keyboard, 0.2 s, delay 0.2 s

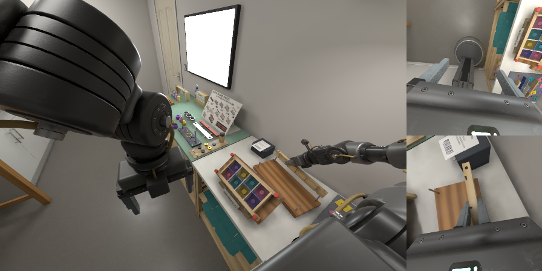R 508 609 547, -20 81 54, 94 1 34, 16. L -90 300 164, 0 100 0, 91 0 40, 110. Base. Camera 1585, 0 60 80, 100 0 0

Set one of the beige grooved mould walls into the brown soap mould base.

R> f5 s1 x15
